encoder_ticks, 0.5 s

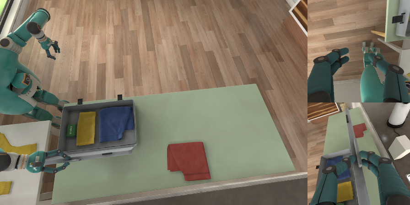R joints 98 64 -42 31 84 -69 78, 713 -496 472, 77 12 -63, 4 -99 -13, 10, tips 0 -16 146, 12 9 147, -12 11 147. L joints 92 77 -45 121 -64 109 -18, 336 233 362, 0 1 -100, 0 -100 -1, 47, tips 0 33 146, 12 -32 147, -12 -32 147. Torso joints 480. Base. Camera 1138 -510 1269, -3 41 -91, 100 9 0
3161,2772,1567,2399,3001,1259,2935,10,0,-16,146,12,9,147,-12,11,147,3095,2926,1531,3425,1322,3289,1840,47,0,33,146,12,-32,147,-12,-32,147,480,0,0,2048

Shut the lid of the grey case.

3134,2800,1565,2500,2988,1264,2989,0,0,3,137,12,-3,141,-12,-3,141,3095,2929,1532,3427,1322,3289,1840,47,0,33,146,12,-31,147,-12,-31,147,480,0,0,2048
